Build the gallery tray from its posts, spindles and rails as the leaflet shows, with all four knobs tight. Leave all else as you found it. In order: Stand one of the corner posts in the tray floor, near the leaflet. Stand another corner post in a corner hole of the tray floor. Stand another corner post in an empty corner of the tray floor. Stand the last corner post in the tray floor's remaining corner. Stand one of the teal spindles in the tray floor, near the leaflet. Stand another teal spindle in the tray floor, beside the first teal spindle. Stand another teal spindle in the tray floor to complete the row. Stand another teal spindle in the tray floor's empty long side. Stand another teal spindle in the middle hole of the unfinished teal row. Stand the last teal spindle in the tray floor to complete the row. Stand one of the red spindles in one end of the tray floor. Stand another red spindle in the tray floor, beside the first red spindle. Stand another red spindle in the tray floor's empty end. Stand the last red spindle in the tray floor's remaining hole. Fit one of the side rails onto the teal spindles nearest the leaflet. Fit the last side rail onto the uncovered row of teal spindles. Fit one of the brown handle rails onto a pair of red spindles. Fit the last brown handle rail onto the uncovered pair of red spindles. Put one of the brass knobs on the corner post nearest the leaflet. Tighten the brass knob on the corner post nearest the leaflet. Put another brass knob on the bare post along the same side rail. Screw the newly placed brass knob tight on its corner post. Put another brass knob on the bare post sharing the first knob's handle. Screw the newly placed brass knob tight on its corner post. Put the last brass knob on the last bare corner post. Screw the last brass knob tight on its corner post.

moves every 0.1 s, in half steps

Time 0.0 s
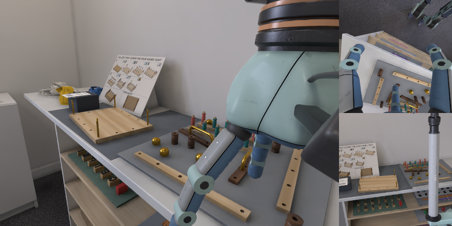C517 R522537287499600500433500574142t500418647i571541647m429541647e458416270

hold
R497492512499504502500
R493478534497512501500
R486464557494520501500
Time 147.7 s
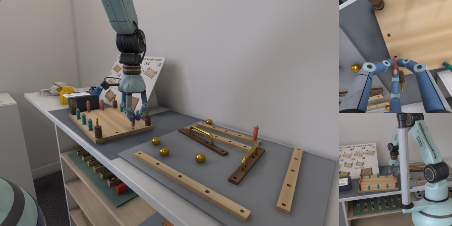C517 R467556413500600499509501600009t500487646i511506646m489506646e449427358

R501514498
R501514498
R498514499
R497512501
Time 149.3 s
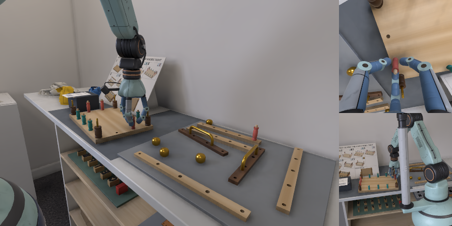C517 R466559413500600499509501600024t500480646i517510647m482510647e450429360

R500488500
R503464499
R514442497
R533428492500498500500
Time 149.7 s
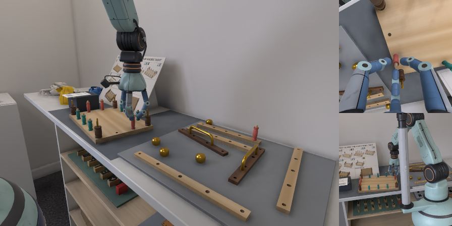C517 R467554413500600499509501600025t500480646i518510647m482510647e449425356

R558438489500494500500
R583462488500494500500
R598484486500494500500
R601498485498492499500
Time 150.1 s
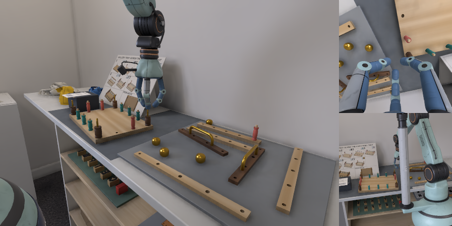C517 R484543410499600500504500600025t500480646i518510647m482510647e453424350

R599504484498492499500
R599504484501492498500
R601504485501492498500
R600504482498494499500
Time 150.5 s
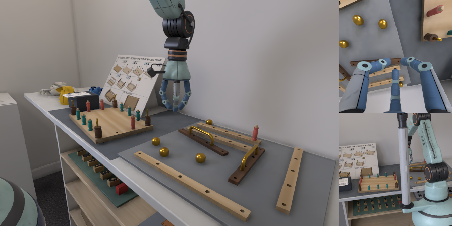C517 R507543406499600500498500600025t500480646i518510647m482510647e463429351

R599504484498494499500
R601504485501492498500
R601504485501492498500
R602502483501494498500
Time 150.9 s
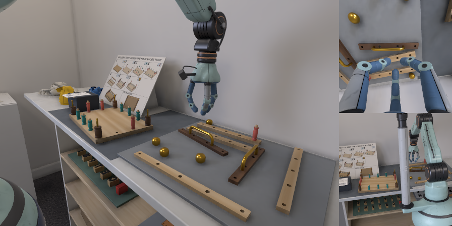C517 R529544402499600500492500600025t500480646i518510647m482510647e474436351

R601502485499494497500
R601504485499492497500
R599504484501492498500
R600504482501492498500
